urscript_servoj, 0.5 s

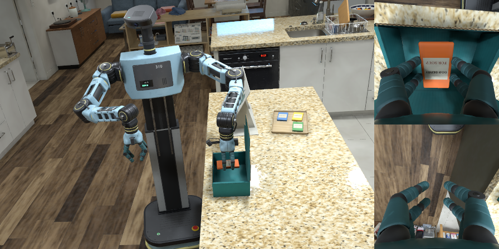R joints 66 27 -64 86 67 -102 -38, 520 -119 1088, 0 0 -100, 0 100 0, 26, tips 19 -21 131, 19 21 131, -19 21 131, -19 -21 131. L joints 79 40 -92 66 86 -79 18, 573 286 1020, -2 0 -100, -99 14 2, 51, tips 19 33 130, 19 -35 131, -19 -34 131, -19 33 131. Torso joints 860. Base. Camera 1953 43 1969, -88 5 -46, 11 99 -10
servoj([1.1569, 0.4728, -1.1165, 1.5037, 1.1719, -1.7810, -0.6688]) # right
rq_move(196) # right
set_thumb([0.019, -0.021, 0.131]) # right
set_index([0.019, 0.021, 0.131]) # right
set_middle([-0.019, 0.021, 0.131]) # right
set_ring([-0.019, -0.021, 0.131]) # right
servoj([1.3808, 0.7009, -1.5992, 1.1461, 1.5091, -1.3867, 0.3151]) # left
rq_move(138) # left
set_thumb([0.019, 0.033, 0.130]) # left
set_index([0.019, -0.035, 0.131]) # left
set_middle([-0.019, -0.034, 0.131]) # left
set_ring([-0.019, 0.033, 0.131]) # left
set_torso([0.860])
set_base([0.000, 0.000, 0.0000])

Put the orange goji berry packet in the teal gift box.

servoj([1.1562, 0.4736, -1.1160, 1.5049, 1.1729, -1.7815, -0.6686]) # right
set_thumb([0.019, -0.020, 0.130]) # right
set_index([0.019, 0.021, 0.130]) # right
set_ring([-0.019, -0.020, 0.131]) # right
servoj([1.2392, 0.4481, -1.5769, 0.6866, 1.4932, -1.2402, 0.0794]) # left
rq_move(172) # left
set_thumb([0.019, 0.018, 0.127]) # left
set_index([0.019, -0.010, 0.125]) # left
set_middle([-0.019, -0.010, 0.125]) # left
set_ring([-0.019, 0.011, 0.126]) # left
set_base([0.000, 0.000, -0.0001])
